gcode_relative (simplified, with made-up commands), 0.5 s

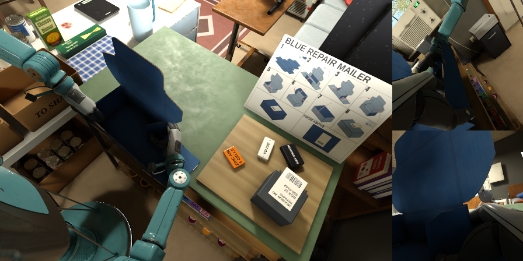R 520 -95 16, 12 89 -44, 93 6 37, 45, tips 25 20 124, 21 80 126, 4 78 125. L 402 108 31, 8 0 -100, -16 99 -2, 4, tips 29 -42 124, 19 -59 122, 4 -62 125. Base. Camera 244 -395 720, 45 24 -86, 59 -80 9

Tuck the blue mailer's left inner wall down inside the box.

T1 G91 G1 X0.0 Y0.0 Z0.0 A0.0 B0.0 C0.0 S49.9
T2 G91 G1 X0.3 Y7.4 Z1.2 A0.0 B0.0 C0.0 S15.3
T2 M100 (thumb) 0.4 13.3 1.2
T2 M100 (index) 0.5 -10.0 1.3
T2 M100 (middle) -0.3 -8.7 0.0
